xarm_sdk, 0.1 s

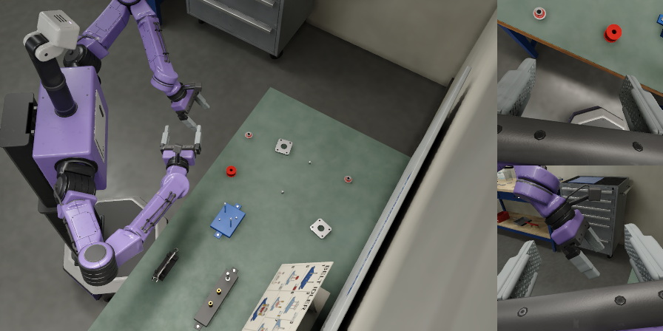R 399 -49 352, 17 98 -7, 98 -16 13, 94. L 456 104 202, 53 -23 -82, -40 -92 0, 94. Base. Camera 454 -988 1775, 9 48 -87, 99 -11 4
right.set_servo_cartesian([398.5, -48.7, 351.9, 119.0, -81.6, 141.7])
right.set_gripper_position(850)
left.set_servo_cartesian([455.8, 103.8, 202.0, -179.9, -35.0, -23.4])
left.set_gripper_position(850)
base.move(0.0, 0.0, 0.0)

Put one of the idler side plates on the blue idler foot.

right.set_servo_cartesian([397.8, -49.3, 352.1, 118.6, -81.6, 142.1])
left.set_servo_cartesian([455.2, 103.3, 202.3, -179.9, -35.1, -23.4])
base.move(42.2, -2.4, -7.1)
